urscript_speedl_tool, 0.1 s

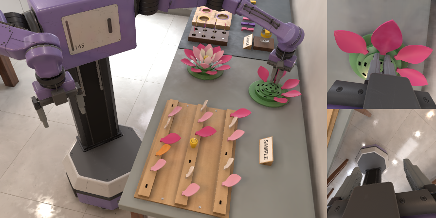R -274 606 588, 0 100 0, -86 0 -51, 94. L 475 790 979, 0 100 0, 81 0 -59, 11. Base. Camera 840, 1 70 71, 100 -1 0

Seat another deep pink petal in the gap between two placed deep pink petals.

speedl(in_tool([0.000, 0.000, 0.000, 0.00, 0.00, 0.00]), a=5) # right
rq_move(0) # right
speedl(in_tool([0.002, 0.000, 0.024, 0.00, 0.00, 0.00]), a=5) # left
rq_move(236) # left
set_base([0.000, 0.000, 0.00])
